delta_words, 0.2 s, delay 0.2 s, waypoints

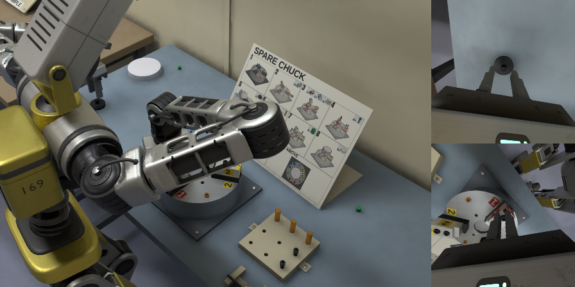R -119 890 853, 0 100 0, -97 0 -25, 10. L -402 974 1313, -1 100 0, 70 0 -72, 34. Base. Camera 1032, 0 68 74, 100 1 0

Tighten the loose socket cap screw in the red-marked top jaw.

R left 3 cw 23 close 10 L right 1 up 1 cw 1 B500500500
